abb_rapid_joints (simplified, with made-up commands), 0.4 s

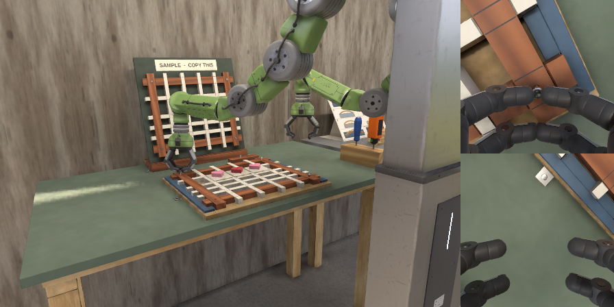R joints -15 -14 47 82 116 153 86, 443 -98 965, 0 1 -100, 71 71 1, 52, tips 19 -34 133, 18 34 133, -18 34 133, -18 -34 134. L joints 20 26 15 52 136 115 2, 556 396 878, -5 9 -99, 50 86 5, 5, tips 19 10 131, 18 -11 130, -18 -6 130, -18 6 131. Torso joints 819. Base. Camera -486 763 1210, 85 -47 -24, -49 -87 -3
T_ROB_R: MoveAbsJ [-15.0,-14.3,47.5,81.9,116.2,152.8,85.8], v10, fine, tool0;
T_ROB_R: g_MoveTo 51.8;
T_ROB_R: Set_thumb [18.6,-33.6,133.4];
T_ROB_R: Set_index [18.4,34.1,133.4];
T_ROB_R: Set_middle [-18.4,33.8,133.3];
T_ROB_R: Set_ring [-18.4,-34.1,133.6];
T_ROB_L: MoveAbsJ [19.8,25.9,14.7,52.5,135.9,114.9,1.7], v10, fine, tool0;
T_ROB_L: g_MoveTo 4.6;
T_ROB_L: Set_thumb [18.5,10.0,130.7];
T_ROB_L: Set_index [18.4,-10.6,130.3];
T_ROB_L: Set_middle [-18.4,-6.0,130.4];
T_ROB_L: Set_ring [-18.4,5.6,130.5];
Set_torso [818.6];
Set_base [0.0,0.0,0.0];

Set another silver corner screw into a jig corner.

T_ROB_R: g_MoveTo 51.6;
T_ROB_R: Set_thumb [18.5,-33.7,133.4];
T_ROB_R: Set_index [18.4,34.2,133.8];
T_ROB_R: Set_middle [-18.4,34.1,133.4];
T_ROB_R: Set_ring [-18.4,-34.2,133.7];
T_ROB_L: MoveAbsJ [19.8,25.9,14.5,52.4,136.1,114.6,1.9], v10, fine, tool0;
T_ROB_L: g_MoveTo 10.1;
T_ROB_L: Set_thumb [18.5,13.9,130.6];
T_ROB_L: Set_index [18.4,-13.9,130.1];
T_ROB_L: Set_middle [-18.4,-9.4,130.3];
T_ROB_L: Set_ring [-18.4,9.1,130.4];
Set_base [0.0,-0.1,0.0];
